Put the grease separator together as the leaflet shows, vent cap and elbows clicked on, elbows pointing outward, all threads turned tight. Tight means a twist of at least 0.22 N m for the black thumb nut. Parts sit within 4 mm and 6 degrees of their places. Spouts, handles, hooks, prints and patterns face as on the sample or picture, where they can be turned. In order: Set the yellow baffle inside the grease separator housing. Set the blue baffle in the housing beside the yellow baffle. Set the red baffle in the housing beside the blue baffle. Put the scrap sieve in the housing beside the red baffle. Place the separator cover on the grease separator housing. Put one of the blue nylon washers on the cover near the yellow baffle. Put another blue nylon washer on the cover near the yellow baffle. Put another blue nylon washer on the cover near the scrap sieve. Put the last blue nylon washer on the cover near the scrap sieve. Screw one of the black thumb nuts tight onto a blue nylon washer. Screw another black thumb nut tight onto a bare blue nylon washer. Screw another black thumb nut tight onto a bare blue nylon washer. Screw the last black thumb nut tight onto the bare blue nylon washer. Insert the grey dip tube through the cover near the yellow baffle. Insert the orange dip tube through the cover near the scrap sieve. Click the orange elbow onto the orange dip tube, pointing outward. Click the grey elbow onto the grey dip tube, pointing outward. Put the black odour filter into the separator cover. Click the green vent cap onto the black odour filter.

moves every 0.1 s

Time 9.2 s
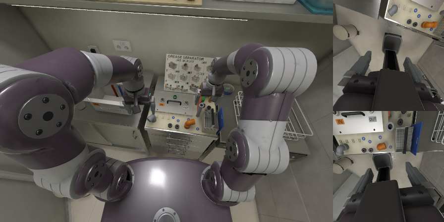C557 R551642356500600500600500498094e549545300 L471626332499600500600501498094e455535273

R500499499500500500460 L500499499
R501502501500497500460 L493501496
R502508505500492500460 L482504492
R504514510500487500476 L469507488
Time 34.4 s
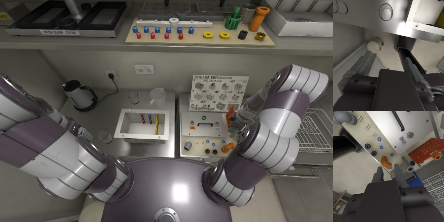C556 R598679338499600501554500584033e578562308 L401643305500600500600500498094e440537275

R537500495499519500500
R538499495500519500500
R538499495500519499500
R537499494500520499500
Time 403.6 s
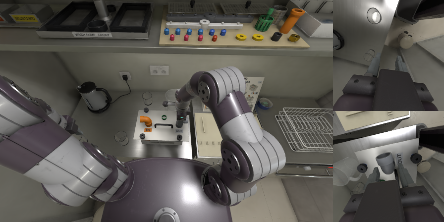C556 R519673349501600500496500400055e533562307 L401643305500600500514500401044e442538274

R507466501500501500500
R519473504500503500500
R531483507499505500500
R540496509499507500500
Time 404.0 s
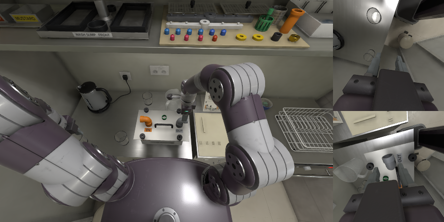C556 R527661350501600500492500400055e538556303 L401643305500600500514500401044e442538274

R542505510500507500500
R536508508500506500500
R527507506500505500500
R515504503
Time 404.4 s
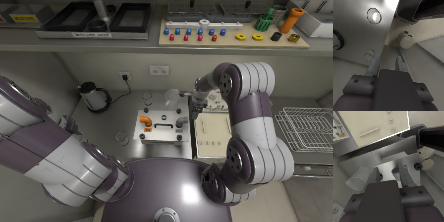C557 R541664354500600499483499401055e544557306 L401643305500600500514500401044e442538273

R505501500501501499500
hold
R500500499
B500499500
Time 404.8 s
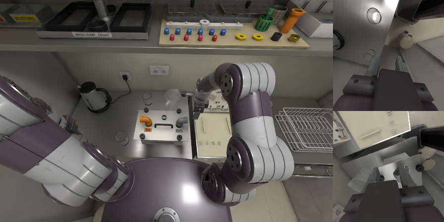C556 R542664354501600500482500402055e545557306 L401643305500600500514500401044e442538274

B500493500
B500480500
B500466501
B501453501
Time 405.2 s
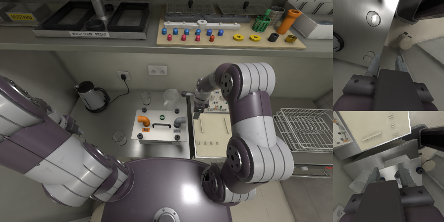C557 R544664354502600500482500402055e549558306 L402643305501600500514500401044e446538273

B501444501
B501438501
B500437502
B500438502
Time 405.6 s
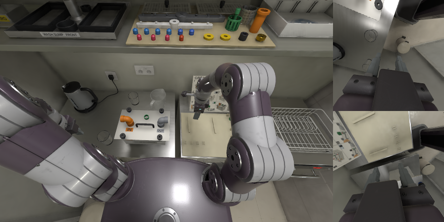C557 R542665354501600500482500402055e544558306 L401642305500600500513500401044e441538273

B500444501
B501452501
B501463501
B500477500
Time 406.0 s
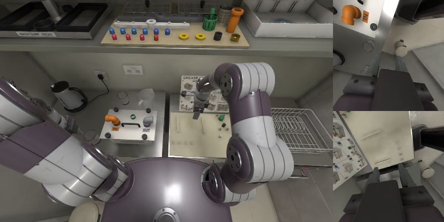C556 R541665355500600500482500402055e543558307 L400642305500600500514500401044e440538274

B500490500
hold
hold
hold
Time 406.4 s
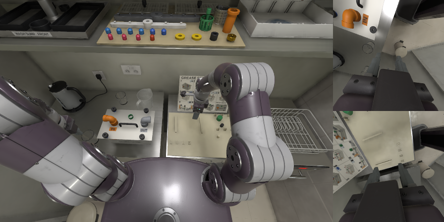C556 R541664355501600500482500402055e544558306 L400643305500600500514500401044e441539274

hold
hold
R513508501500502500483
R521516504500503500500
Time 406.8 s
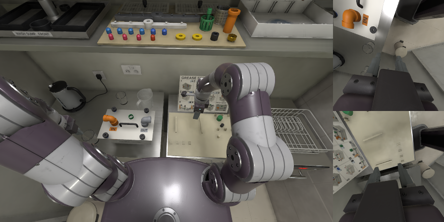C556 R542665355501600500482500402052e545558307 L401643305500600500514500401044e442538274

R530524507500505500500
R536529508501506500500
R540533508501507500500
R541533508500507500500
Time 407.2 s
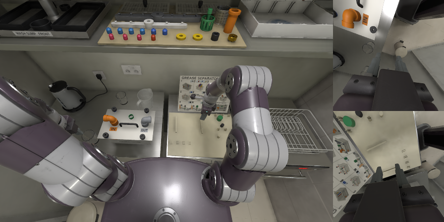C557 R558677358500600500474500404038e553566315 L401643305500600500514500401044e442538273

R542532509500507500500
R541532509501507500500
R541533509501507499500
R541533509501507499500
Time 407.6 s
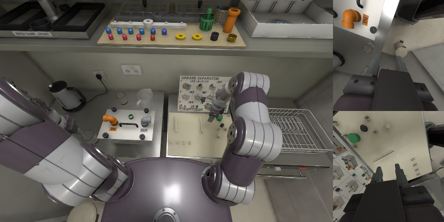C557 R574691362500600499464499407038e564579322 L401643305500600500514500401044e442538273

R541532508501507499500
R541532508501507499500
R540532509501507500500
R540532509501507500500
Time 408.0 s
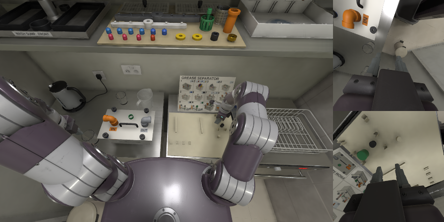C557 R591705366499600499455499411038e575594327 L401643304500600500514500401044e442538273

R540532509501507499500
R538531508501506499500
R532526507501505499500
R524518505501504499500
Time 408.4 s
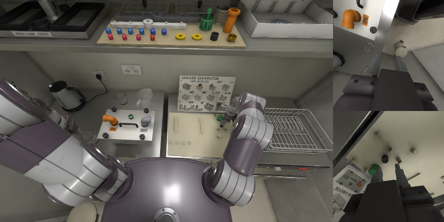C557 R605717369499600499448499415038e584611328 L400643304500600500514500401044e441538273

R513509503
hold
R500499499
R499499499
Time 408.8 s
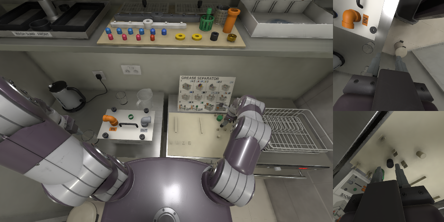C557 R610721371500600500446500416038e585615328 L400643304500600500514500401044e441538273

hold
hold
R499499500
R498499500
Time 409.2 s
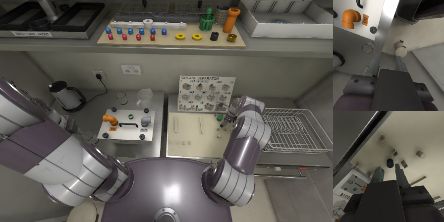C557 R610721371500600500446500416038e585615328 L400643304500600500514500401044e441538273

hold
hold
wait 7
R500499498
hold
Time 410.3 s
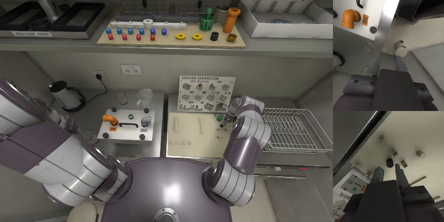C557 R609721371500600500446500416038e585615328 L400643304500600500514500401044e442538273

hold
hold
R498509497
R496519496
R497524496
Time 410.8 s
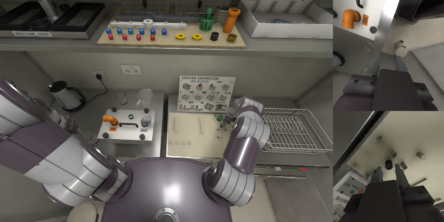C557 R609725370500600500446500416038e585618328 L401643304500600500514500401044e442538273

R499520498
R500512499
hold
R499499499
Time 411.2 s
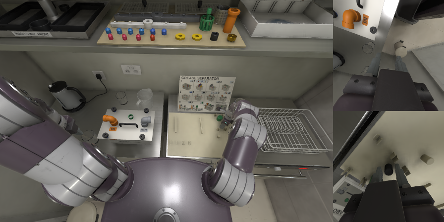C557 R609731370500600500446500416038e585624327 L400643304500600500514500401044e441538273

hold
hold
R500499499
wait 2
R500499499500500500462
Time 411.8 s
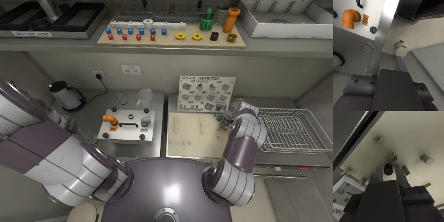C557 R609731370500600500446500416038e585624328 L400643304500600500514500401044e441538273

hold
hold
hold
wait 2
R499486499
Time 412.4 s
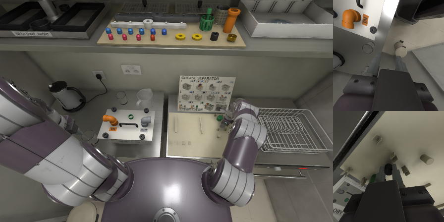C557 R609730370500600500446500416022e585624328 L400643304500600500514500401044e441538273

R496471499
R490458499
R482453498
R473453498
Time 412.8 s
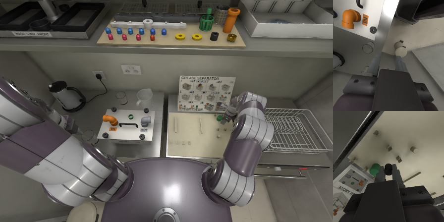C557 R603714370500600501446501416022e582608328 L400643304500600500514500401044e441538273

R466456498
R461459498
R458463497
R455466496
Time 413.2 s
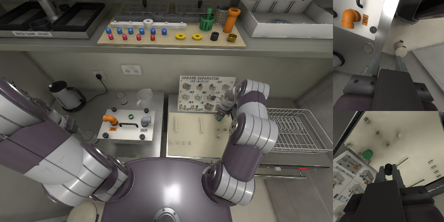C557 R587698369501600500446501416022e573590326 L401643304500600500514500401044e442538273

R454468496
R453471497
R451473497
R450474497
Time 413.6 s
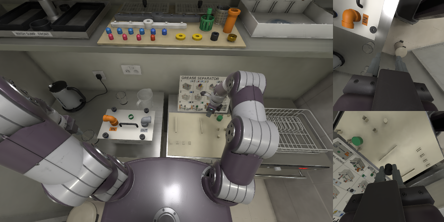C557 R570687368501600500446501416022e561578323 L401643304500600500514500401044e442538273

R451474497
R451474497
R453475497
R461480497
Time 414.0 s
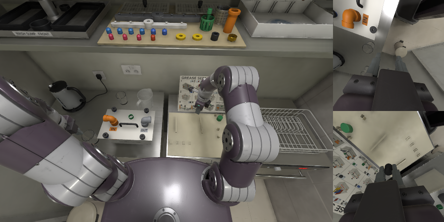C557 R548676367501600500446501416022e549570319 L401643305500600500514500401044e442538274

R471485497
R484491498
hold
hold
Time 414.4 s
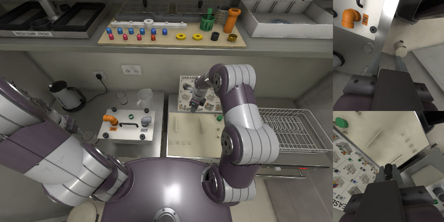C557 R542673367500600500446500416022e545567318 L401643305500600500514500401044e442538274

hold
hold
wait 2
R501500499
hold
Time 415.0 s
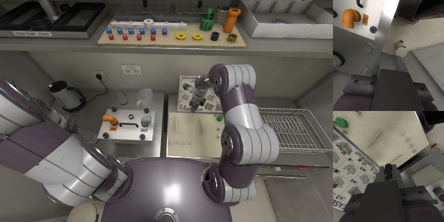C557 R543673367500600500446500416022e545567318 L401643305500600500514500401044e442538274

hold
hold
B500504500
B499515500
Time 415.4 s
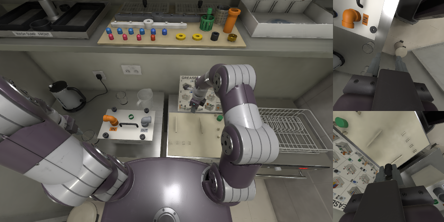C557 R542673367500600500446500416022e545567318 L400643305500600500514500401044e441538273

B499530500
R495498498 B498543500
B498551500
B498554500
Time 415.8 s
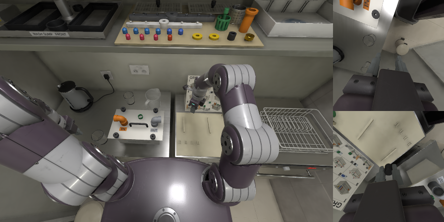C557 R542673367500600500446500416022e547567318 L400643304500600500514500401044e444539274

B498551499
B498543499
B499529500
B499513500
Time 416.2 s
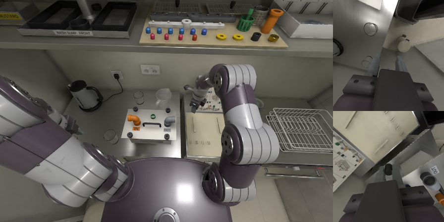C556 R544673367500600500446500416022e548567318 L402643305501600500514500401044e445538273

hold
hold
hold
hold
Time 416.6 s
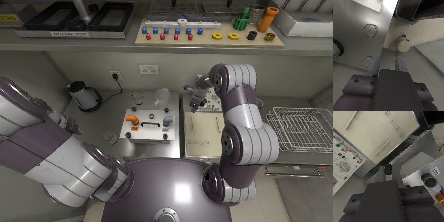C556 R542673367499600500446500416022e544567318 L400642305500600500513500401044e440538273

hold
hold
hold
hold
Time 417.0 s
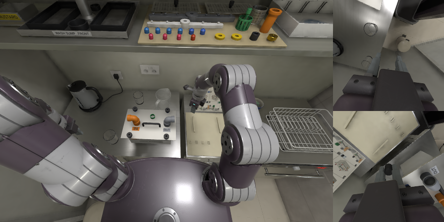C557 R543673367500600500446500416022e546567318 L401643304500600500514500401044e443538273

hold
hold
R486495498
R470491498
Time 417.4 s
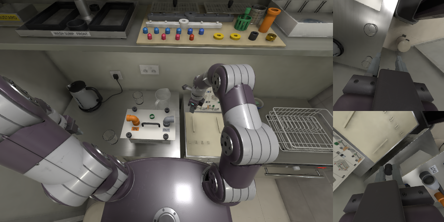C557 R538672367500600500446500416022e544567317 L400643304500600500514500401044e441538273

R456487497
R448485496
R445484496
R444484496
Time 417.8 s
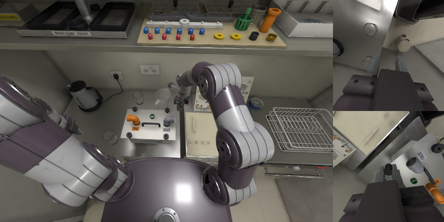C556 R518666366501600500446501416022e534565315 L401643305500600500514500401044e442538274

R444485497
R444487496
R443491497
R443496497
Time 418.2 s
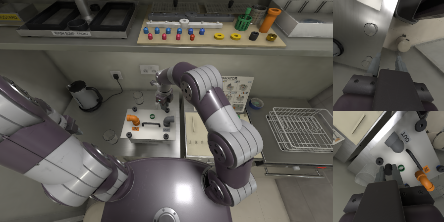C556 R494662364501600500446500416022e522566313 L401643305500600500514500401044e442538274

R447508496
R453519496
R469526498
R485527499
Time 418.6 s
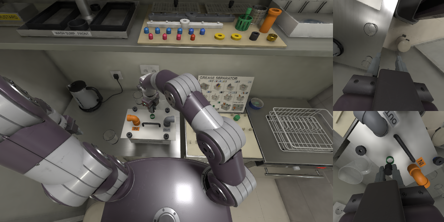C557 R477670364501600500446500416022e512575315 L401643305500600500514500401044e443538273

R496518499
hold
hold
hold
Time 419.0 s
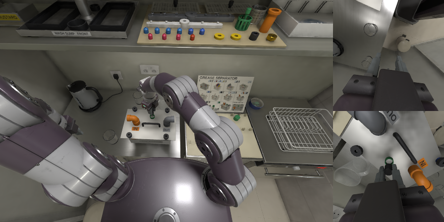C557 R476673364500600500446500416022e510578316 L401643304500600500514500401044e442538273

hold
hold
hold
hold
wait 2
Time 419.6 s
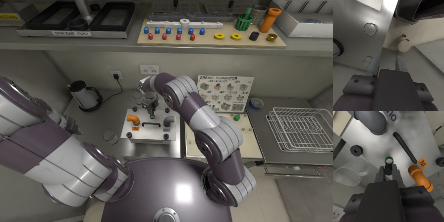C557 R476673364500600500446500416022e510578316 L401643304500600500514500401044e442538273

hold
R502499498
hold
hold
hold
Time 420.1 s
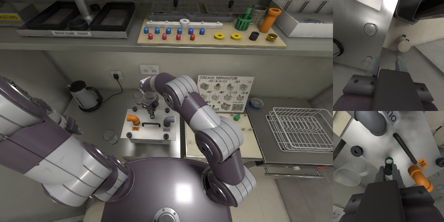C557 R477673363500600500446500416022e510578316 L401643305500600500514500401044e442538273

R500507498
R500513497
R500514497
R501510498
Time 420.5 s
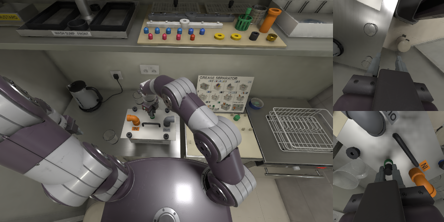C557 R476678363500600500446500416022e509580317 L401643305500600500514500401044e442538273

R501508499
R501506499
R501504499
hold
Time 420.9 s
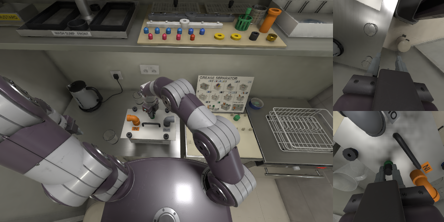C557 R476681363500600500446500416022e509582318 L401643304500600500514500401044e442538273

hold
hold
R501505499
R501511499
R501509499
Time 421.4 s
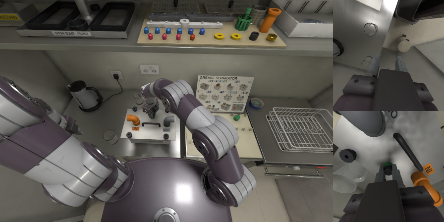C557 R476684363500600500446500416022e508584318 L401643305500600500514500401044e442538273

hold
R502500498
hold
R501500498500500500511
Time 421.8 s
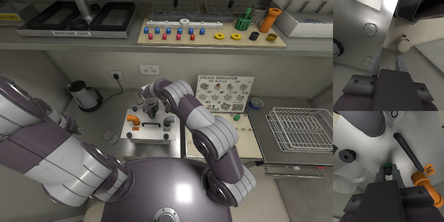C557 R476684363500600500446500416025e508584318 L401643305500600500514500401044e442538273

R501500499
hold
hold
hold
hold
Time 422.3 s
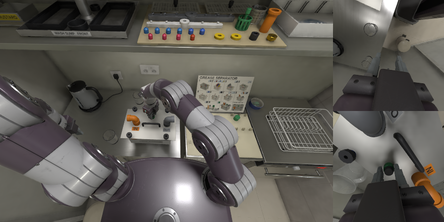C557 R476684363500600500446500416033e508584318 L401643304500600500514500401044e442538273

R501486498500500500522
R503473499500499500500
R510464502500495500500
R519463503500490500500
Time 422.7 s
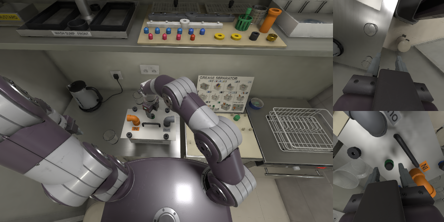C557 R477677363500600500447500415055e510578317 L401643304500600500514500401044e442538273

R528470506500485500500
R534483507500482500500
R536495507500481500500
R536501507500481499500
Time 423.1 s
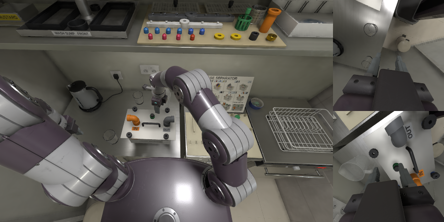C556 R490667366499600500470500405055e518571316 L401643305500600500514500401044e442538274

R536505508500480499500
R536508508500480500500
R537509507500481500500
R537509507500481499500
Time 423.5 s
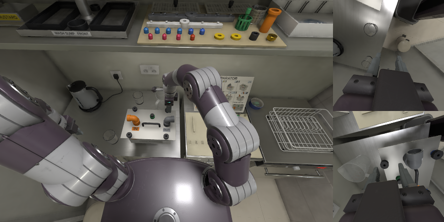C557 R505671370499600500498500400055e526571319 L401643305500600500514500401044e442538273

R537509507500480499500
R537509507500480500500
R536510507500481500500
R534509507501482500500
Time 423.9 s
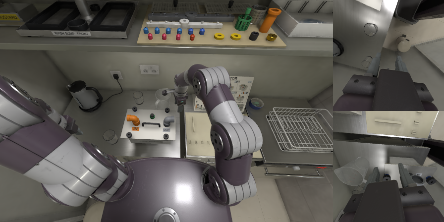C557 R518674373500600500523500403055e533573322 L401643305500600500514500401044e442538273

R529507505501484500500
R522505503500488500500
R512502501500494499500
hold
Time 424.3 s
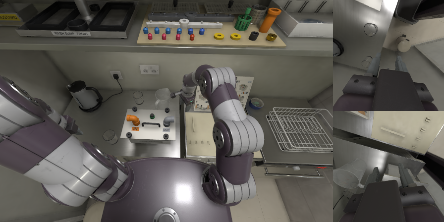C557 R529678376500600500543500410055e538575324 L401643304500600500514500401044e442538273

R500499499
hold
hold
hold
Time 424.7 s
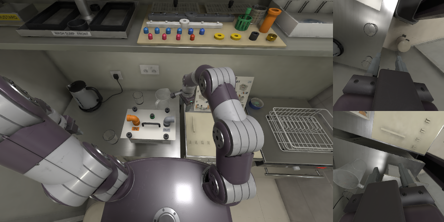C557 R529677376500600500543500410055e538575324 L401643304500600500514500401044e442538273

B500497500
B500488500
B500475500
B500461500
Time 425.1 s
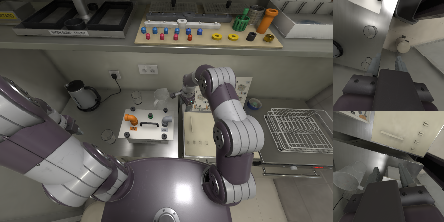C557 R531677376501600500543499410055e539575324 L402643304501600500514500401044e444538273

B500450499
B500442499
B500437500
B500435500
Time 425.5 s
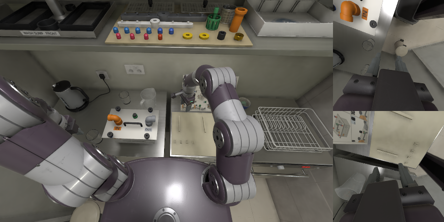C557 R529678376500600500543500410055e534575324 L401642304500600500513500401044e438538273

B500437499
B500441499
B500448500
B500459500
